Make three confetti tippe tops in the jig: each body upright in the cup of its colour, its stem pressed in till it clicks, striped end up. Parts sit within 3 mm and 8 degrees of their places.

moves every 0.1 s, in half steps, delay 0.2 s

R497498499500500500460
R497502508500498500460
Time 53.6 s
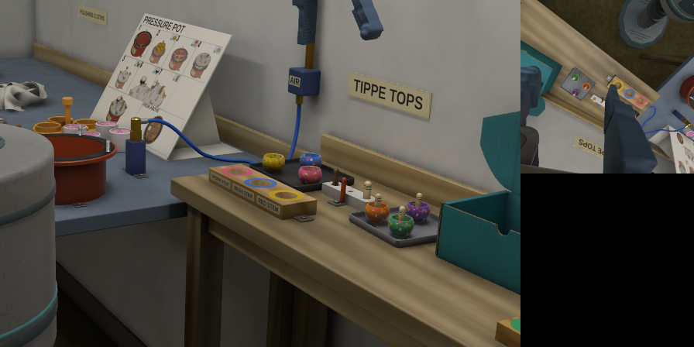C516 R522543558501600500421500561090e441438528

R498510522500496500460
R500526545500492500500
R500544568500486500472
R500556585500482500500
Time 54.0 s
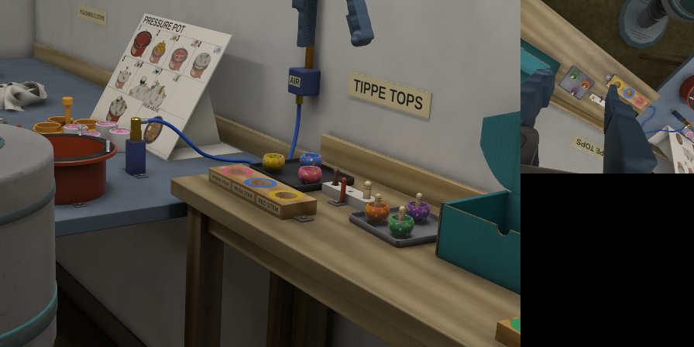C516 R522546562500600500419500558052e443439530

R501560594502482499500
R500560596502482499500
R500560596502482499500
R500562596502480499500
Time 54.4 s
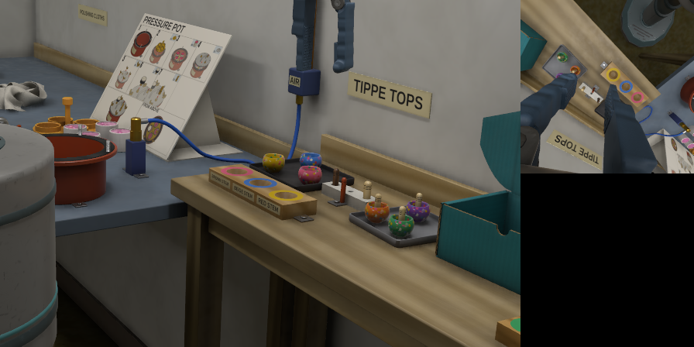C516 R523559582500600500412500548048e451446541

R502562596502480499500
R502562596502480499500
R502560596502482499500
R502560596502482499500
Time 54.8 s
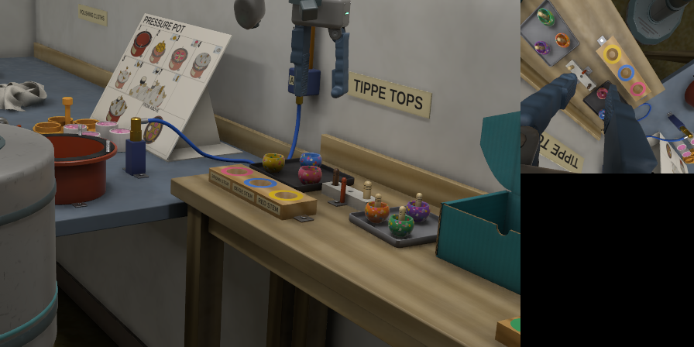C516 R523573602500600499406500534048e458457554

R502560596502482499500
R502558589502482499500
R502550578502484499500
R501538559502488499500
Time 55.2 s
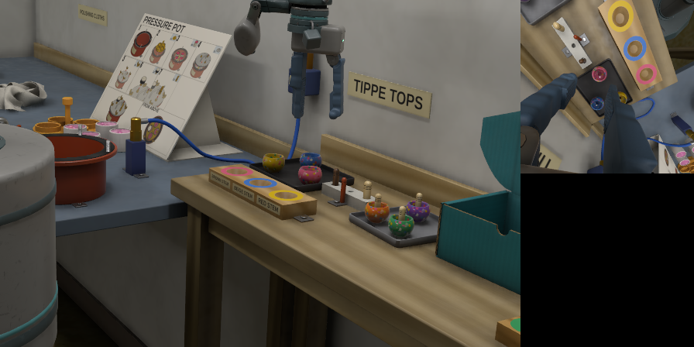C516 R524584619500600499403500523048e463467565

R500524539502492499500
R499510520
R498502507502498499500
hold
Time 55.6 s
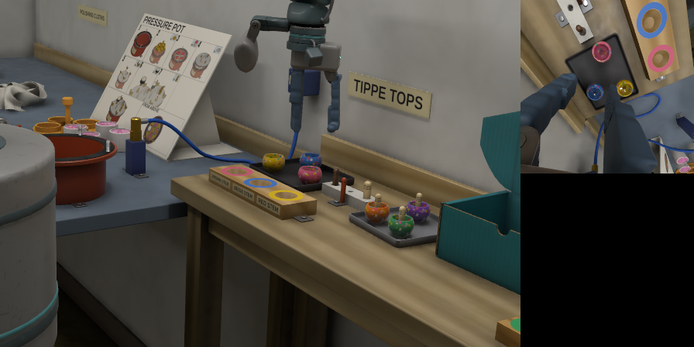C516 R524592631500600499401500516048e465479574

hold
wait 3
R497494499
hold
R497494497
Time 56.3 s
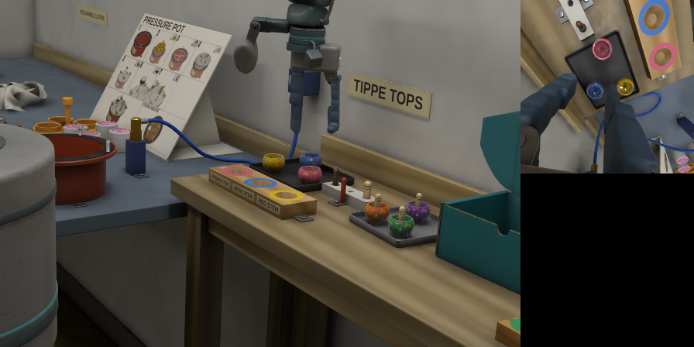C516 R524592631500600500401500515048e465479574

hold
hold
R498500501
R498508507500496500500
R497520516500494500500
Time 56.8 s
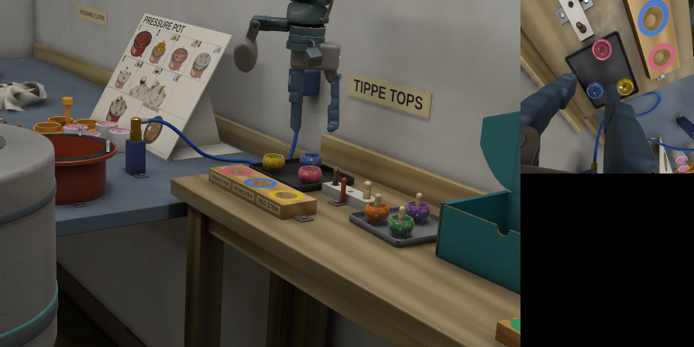C516 R524592631500600500401500515048e465478574

R499534526499490498500
R499542532501486497500
R498534529502488499500
R498520518500492500500
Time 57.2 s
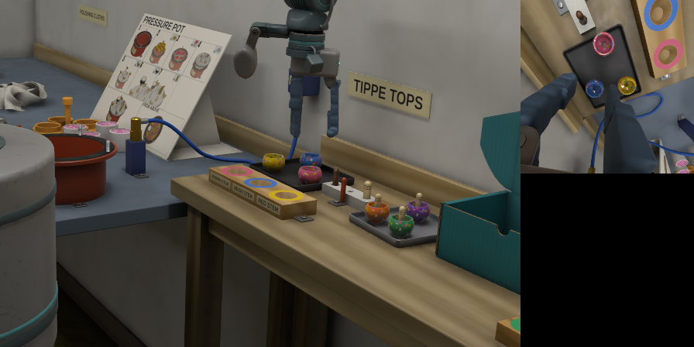C516 R524597635500600500400500510048e466485578

R498508507
hold
R497498499502500499500
hold
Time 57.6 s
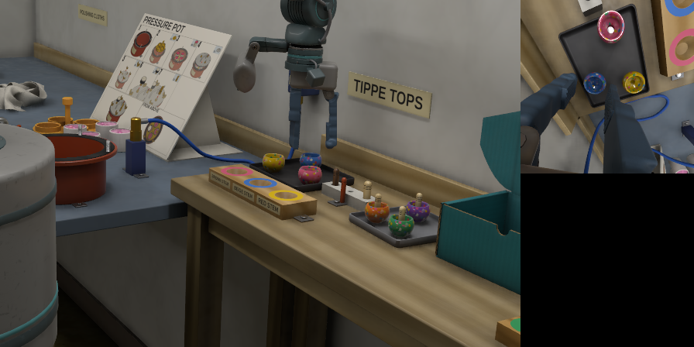C516 R524602639500600499400500504048e467489580

hold
hold
R499506498
R499516498
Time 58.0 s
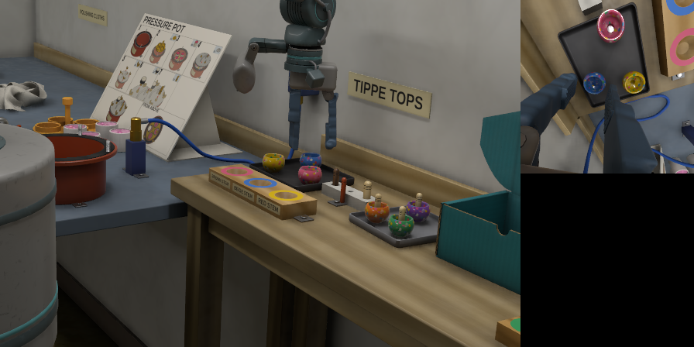C516 R524602639500600500400500504048e467489579

R499526496
R499528498
R501524497
R504514499
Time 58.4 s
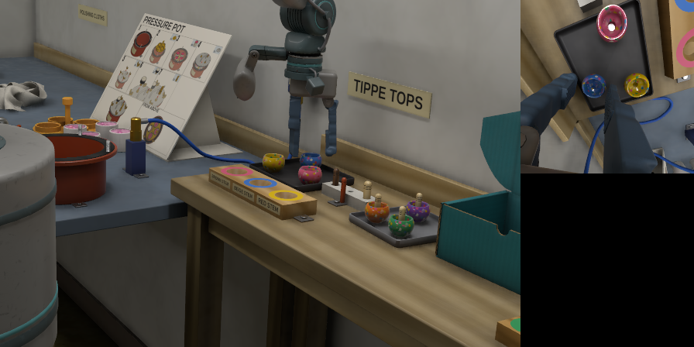C516 R525606639500600500400500504048e468490580

R501506497
hold
hold
R497496499500500500486
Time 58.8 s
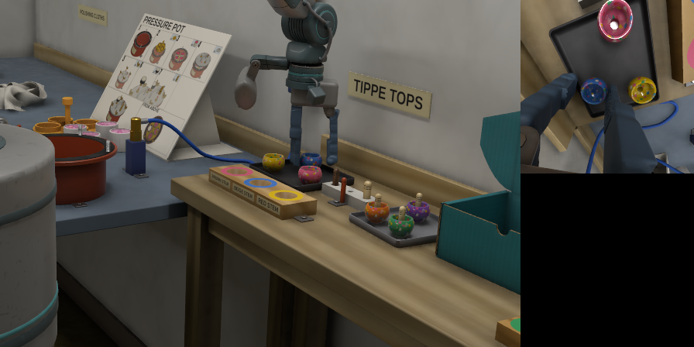C516 R525609639500600500400500504048e469493581

hold
hold
hold
hold
hold
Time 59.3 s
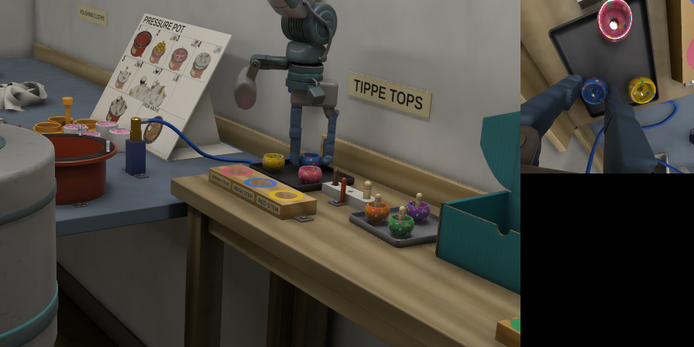C516 R525609639500600500400500504040e469493581

R497496499500500500491
R497484499
R499468498
R497450497
R495442491
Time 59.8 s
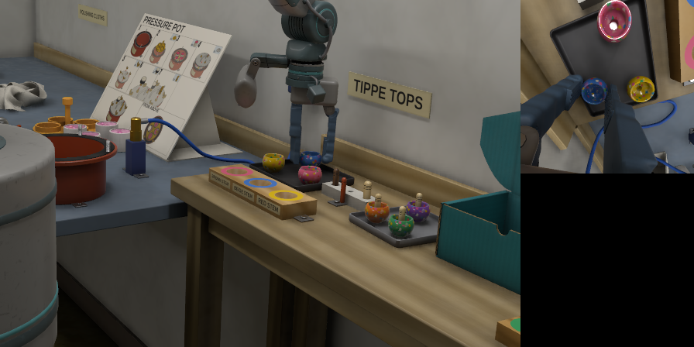C516 R525607639500600500400500504040e468492580

R485448478
R476462460500498500500
R461476436500494500500
R449486417500492500500
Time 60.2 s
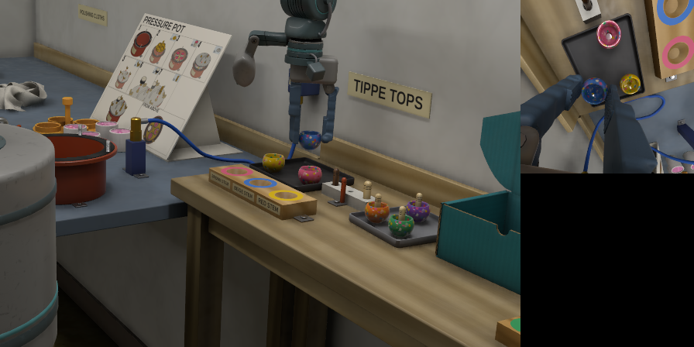C516 R523597634500600500400500504040e465482576

R442494404498494501500
R442496402498494501500
R444498403498494501500
R446502409498494501500
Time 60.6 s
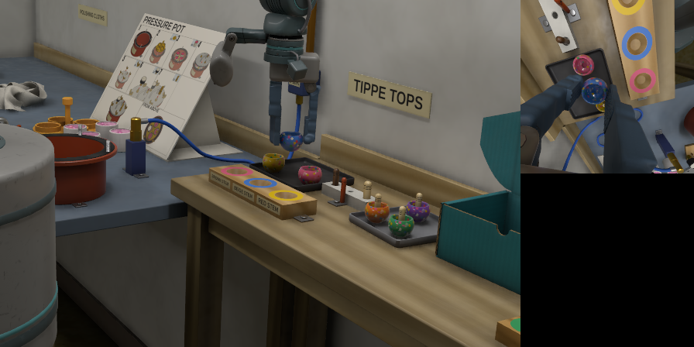C516 R512596616501600501400501499040e460467567

R455512425499494503500
R467522446
R480526469498498501500
R490522485
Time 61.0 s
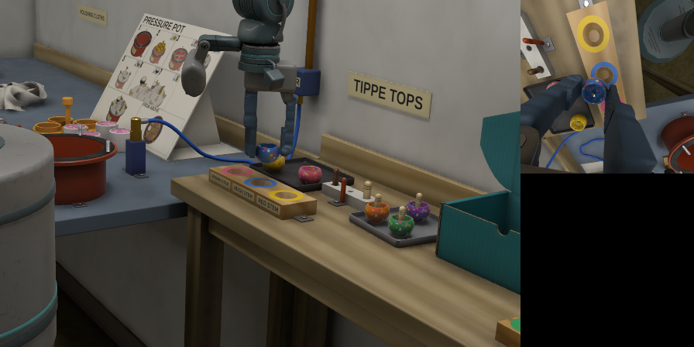C516 R503598600500600501400500495040e458460560

hold
R497502499
hold
hold
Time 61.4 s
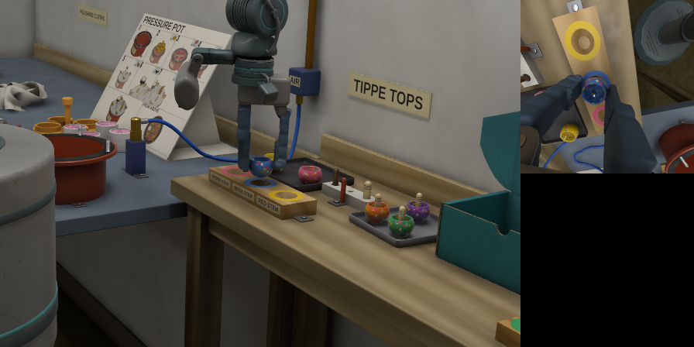C516 R502602598500600500400500494040e459461561

hold
R498506501
R498516501
R499520503
R501518502502498499510
R498510501502498499509
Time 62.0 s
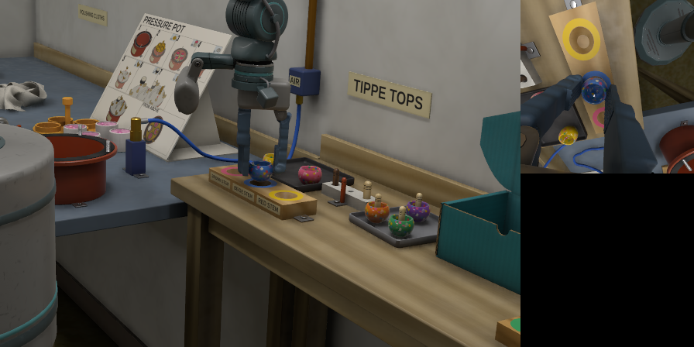C516 R502605599500600500400500495040e460463562

R497502499500500500500
hold
R497494499
R496484500
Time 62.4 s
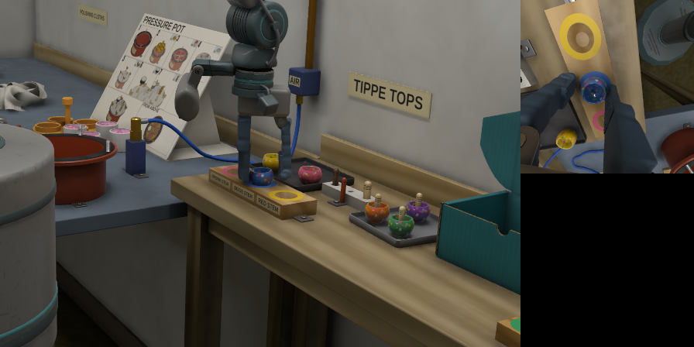C516 R502606599500600500400500494049e461464563

R496472500
R499464503
R509462507
R527466522
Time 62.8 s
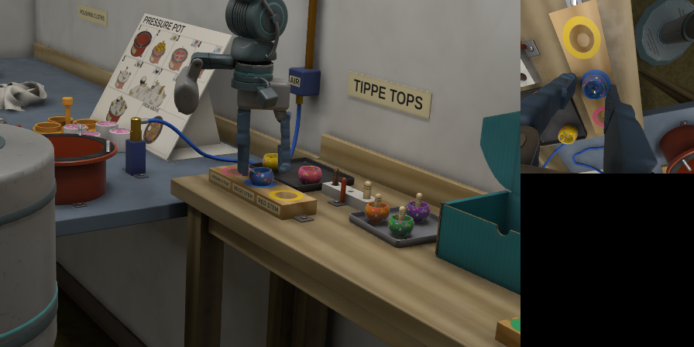C516 R502602599500600500400500494049e459461561

R548476535
R565488548
R574498555
R565510548
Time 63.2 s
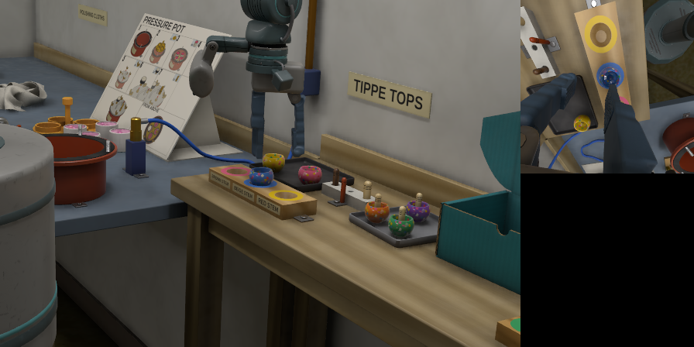C516 R511597606500600500400500494049e461464563

R550516537
R529518521
R512516510
R501510502
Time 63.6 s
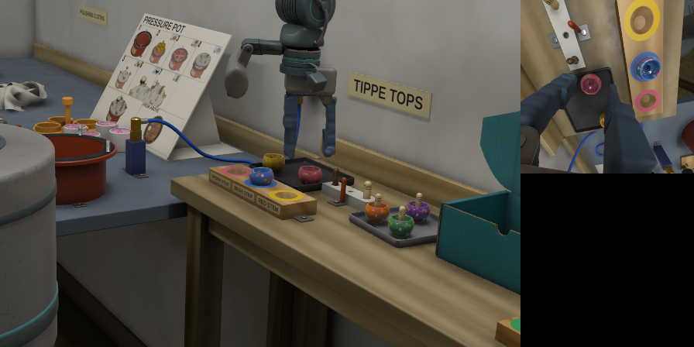C516 R523600614499600500400499494049e467474567

R498502501
hold
hold
hold
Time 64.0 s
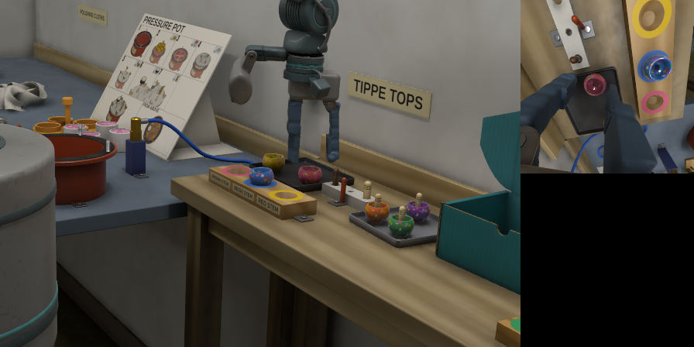C516 R523602615500600500400500494049e468475568

R498506501
R498516501
R498526501
R498528501
R500522500
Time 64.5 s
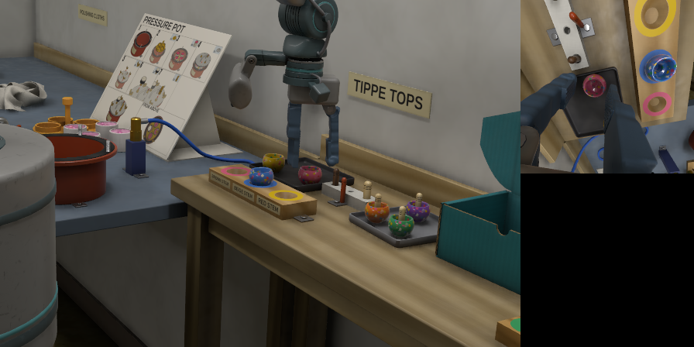C516 R523605615500600500400500494049e469477569

R502514499
R502506499
hold
hold
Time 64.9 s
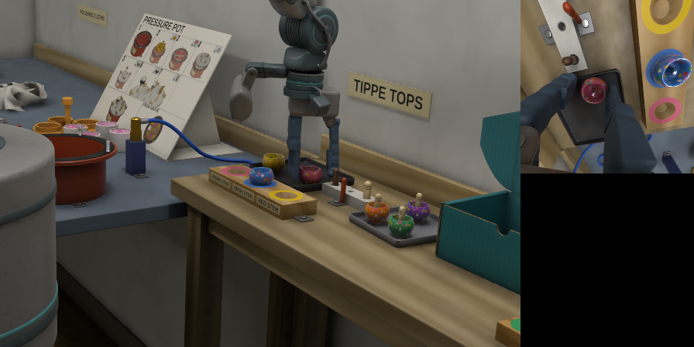C516 R524609615500600500400500494049e470480570

R497496499500500500485
hold
hold
hold
R497496499
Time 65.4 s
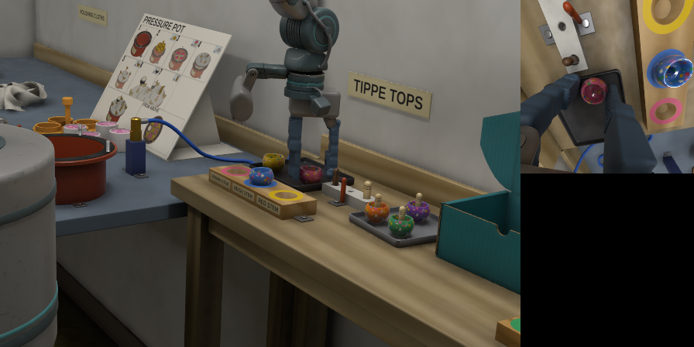C516 R524609615500600500400500494040e470480570

R497484499
R496468500500500500490
R496452500
R491446499
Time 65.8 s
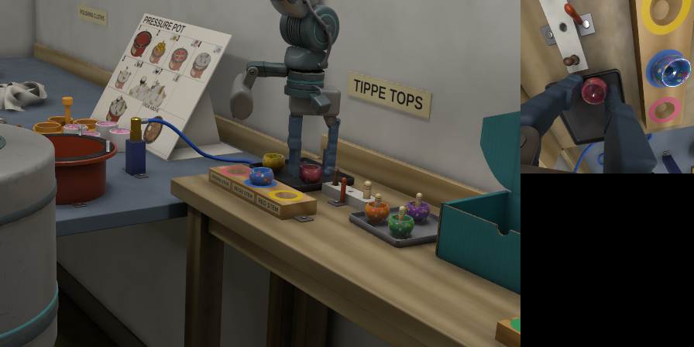C516 R524608615500600500400500494040e470480569

R478450500
R459462498
R431474498
R409484498
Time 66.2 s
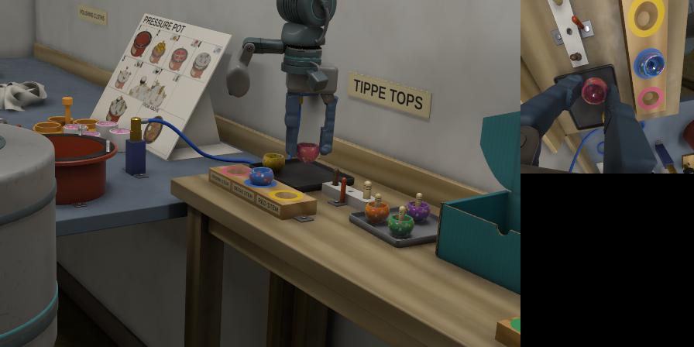C516 R521598615500600500400500494040e466473567

R398494496
R402502494
R419514496
R441522497
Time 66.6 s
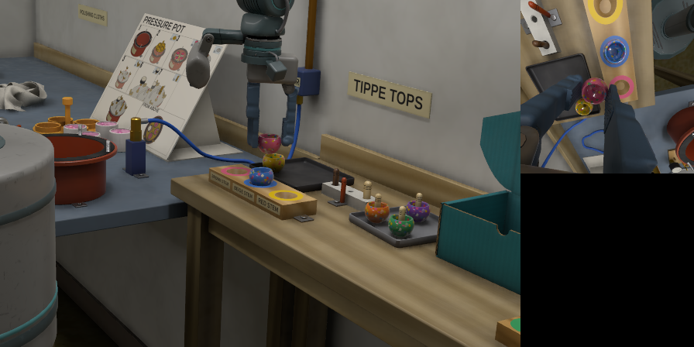C516 R501596615500600500400500494040e455462567

R467524497
R484520497
hold
R497502499
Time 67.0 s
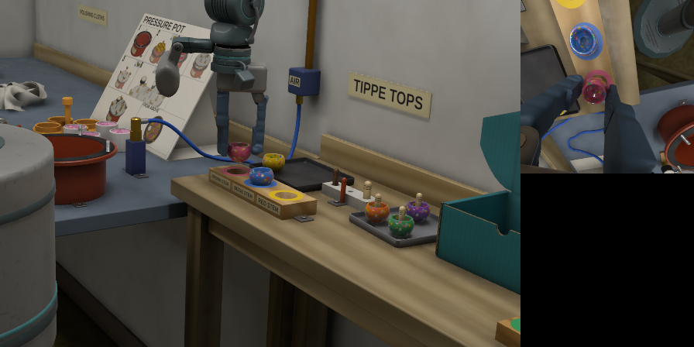C516 R492601614500600500400500494040e452462569

hold
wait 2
R500508500
R498518501
R498522501
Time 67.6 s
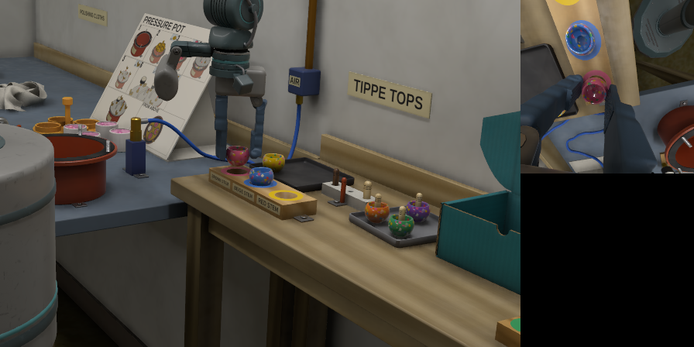C516 R492602614500600500400500494040e453463569

R499518503501500497510
R500508500501500497508
R497502499
hold
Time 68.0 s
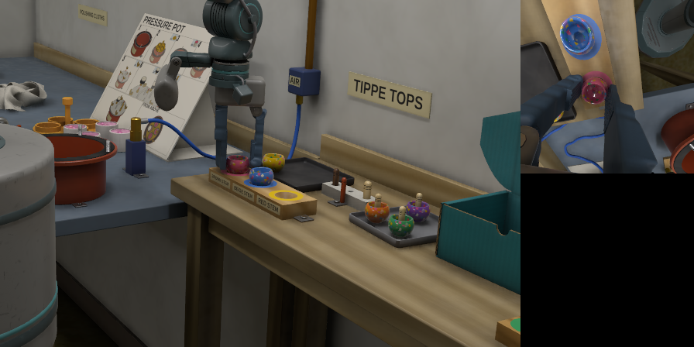C516 R492607615500600500400500494040e454466571

hold
hold
R499496498
R497484499
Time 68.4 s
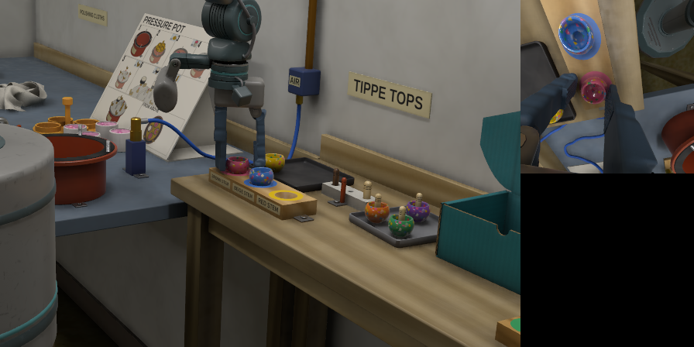C516 R492607615501600500400501494048e454466571

R496472500
R496464501
R505462507
R519468523
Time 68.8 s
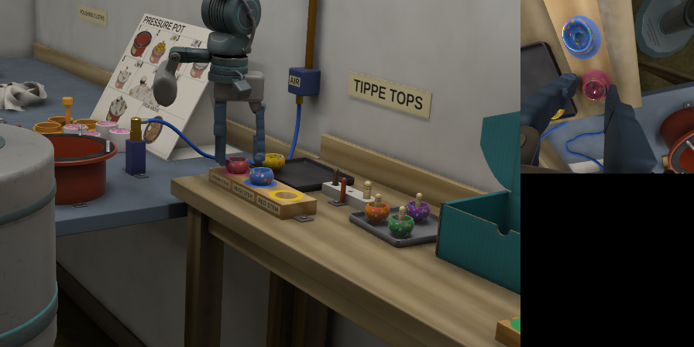C516 R492602615501600500400501494048e452463570

R534476540
R547488557
R554498565
R548508559
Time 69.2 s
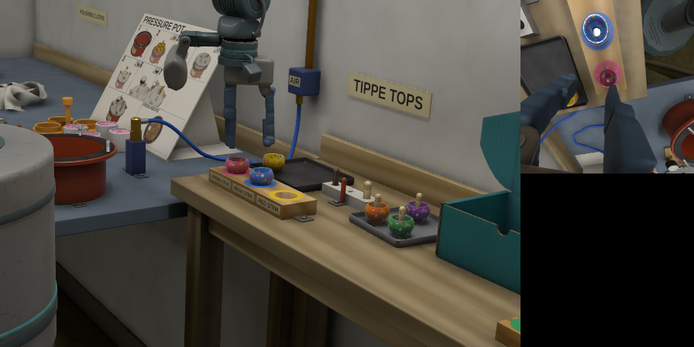C516 R497597621500600500400500494048e453463570

R536516544
R520518525
R509516512
R503508503
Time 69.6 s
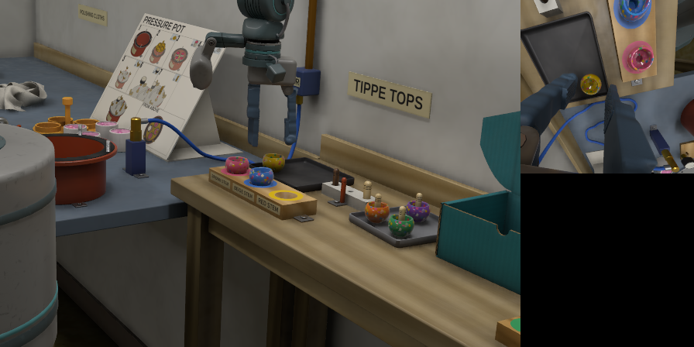C516 R506601633500600500400500494048e458475577

hold
R499500498
hold
hold
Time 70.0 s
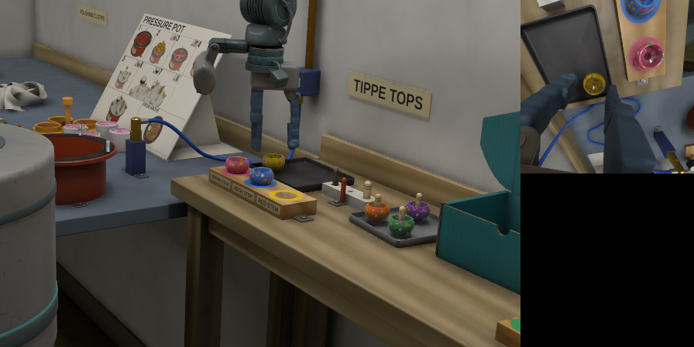C516 R507602633500600500400500494048e459476578

hold
R497506499
R499514498
R500524500
R502526499
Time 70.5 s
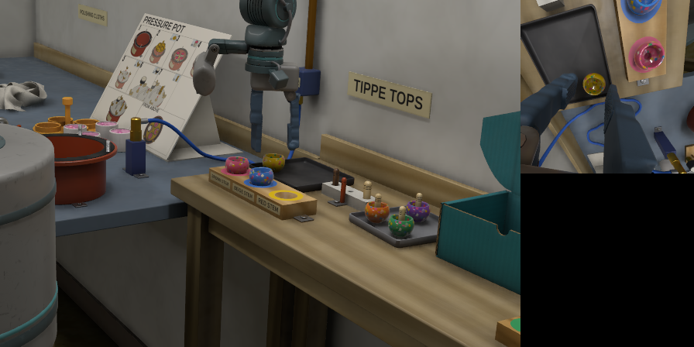C516 R507603633501600500400501494048e459477578

R502524499
R504514499500500500500
R502504499
hold
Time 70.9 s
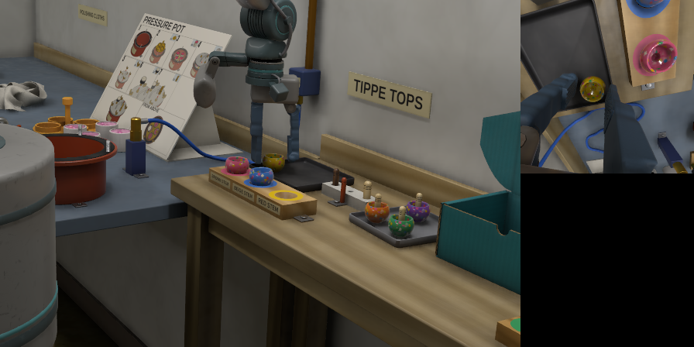C516 R508609633500600500400500494048e461481580

hold
R499498498500500500486
hold
hold
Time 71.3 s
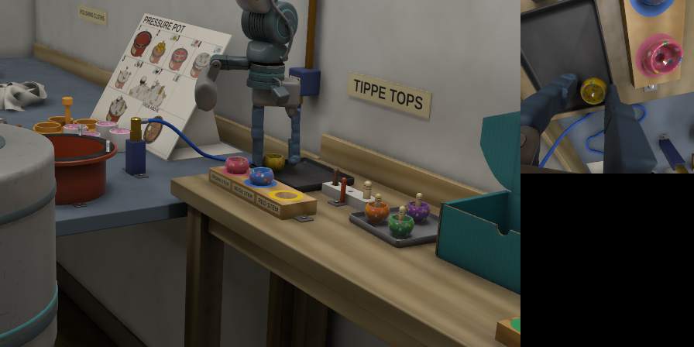C516 R508609633500600500400500494048e461481580

hold
R497488499
R497474499
R499456498500500500490
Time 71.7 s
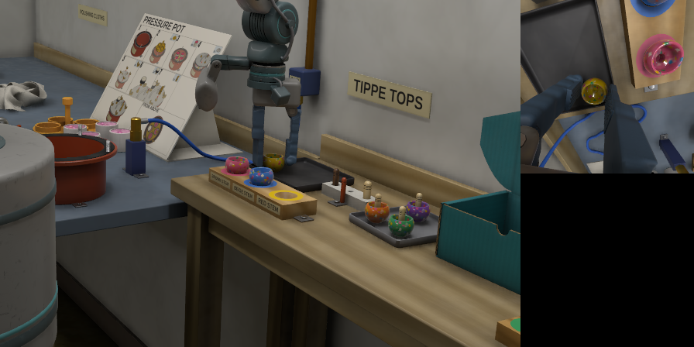C516 R508609633500600500400500494040e461481580

R500444494
R500446478
R502456459
R504472430
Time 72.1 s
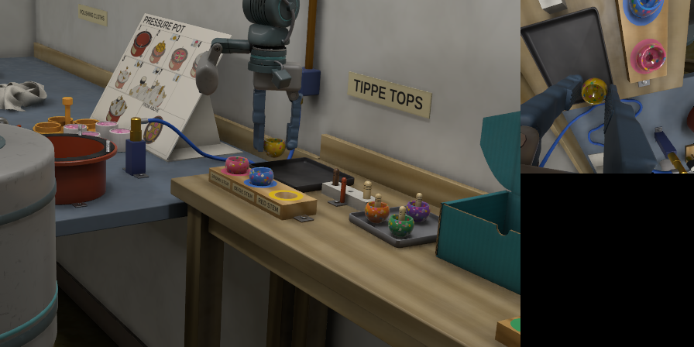C516 R508599632500600500400500494040e459474576

R507484405
R508492390
R507496384
R507498384
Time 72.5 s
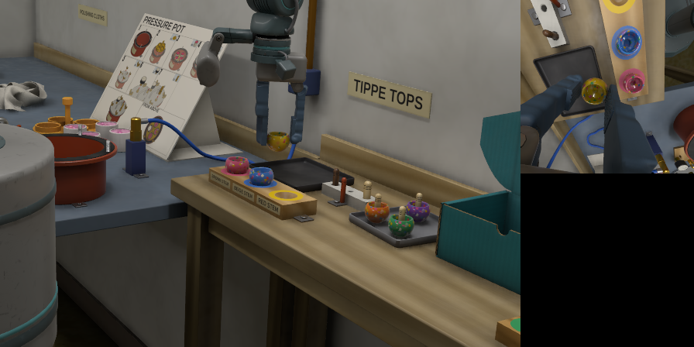C516 R510596614500600500400500494040e459465566

R508500386
R507506399
R504516419
R501522446
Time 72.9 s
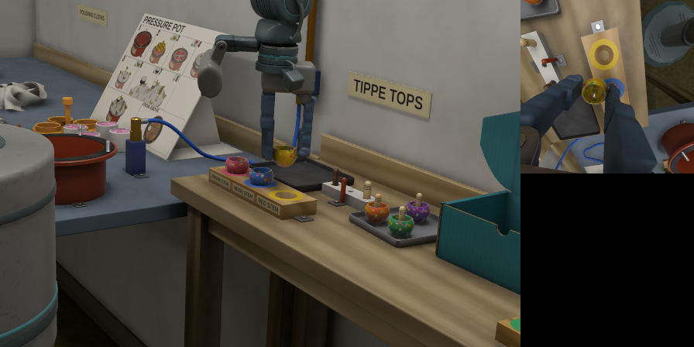C516 R512596593500600501400500494040e461460557

R500524472
R498518490
hold
R497500499
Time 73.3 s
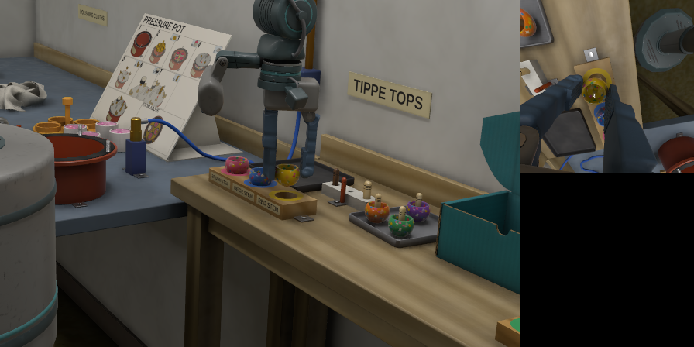C516 R513601583500600500400500494040e464460552

hold
hold
hold
hold
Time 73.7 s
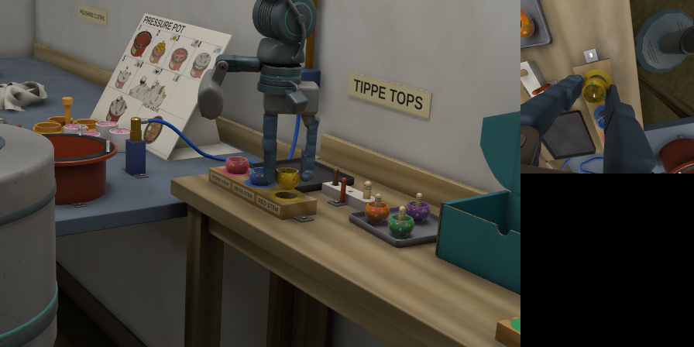C516 R513602583500600500400500494040e465461552

hold
R496498501
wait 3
R497506499
R497516499
R498520501
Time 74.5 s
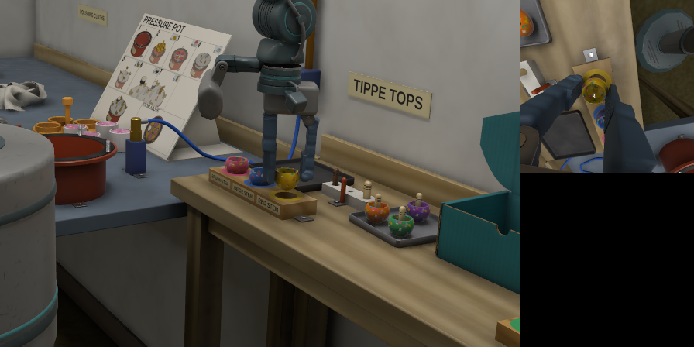C516 R513602583500600500400500494040e465461553

R498516501502500499510
R498510501502500499509
hold
hold
